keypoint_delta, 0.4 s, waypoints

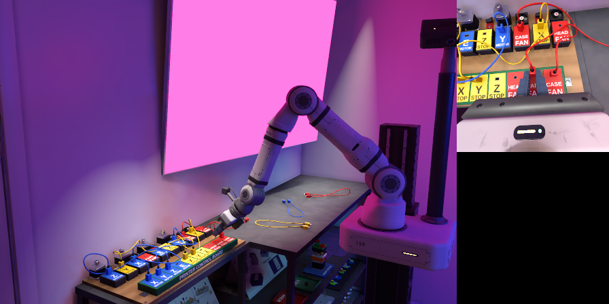R -41 575 1502, -56 75 35, 53 1 85, 11. Base. Camera 654, 0 18 98, 100 0 0

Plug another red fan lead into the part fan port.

R508524496491482518479482499 B500500500
